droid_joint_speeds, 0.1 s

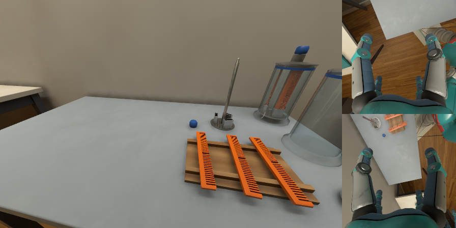R joints 154 23 -126 36 163 -115 -52, 409 -50 560, 2 0 -100, 0 100 0, 126, tips 0 -73 123, 72 0 123, 0 72 123, -72 0 123. L joints 139 63 -110 55 -53 115 -72, 469 359 504, 0 0 -100, 0 -100 0, 126, tips 0 73 123, 73 0 123, 0 -73 123, -73 0 123. Torso joints 373. Base. Head -18 28. Camera 164 -28 232, 84 -27 -47, -31 -95 0

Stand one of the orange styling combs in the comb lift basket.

[-0.03, -0.03, 0.00, -0.07, 0.00, -0.03, -0.02, 0.00, 0.000, 0.000, 0.000, 0.000, 0.000, 0.000, 0.000, 0.000, 0.000, 0.000, 0.000, 0.000, -0.02, -0.02, 0.00, -0.04, 0.00, 0.00, -0.03, 0.00, 0.000, 0.000, 0.000, 0.000, 0.000, 0.000, 0.000, 0.000, 0.000, 0.000, 0.000, 0.000, 0.000, -0.005, 0.024, -0.58, 0.00, 0.00]
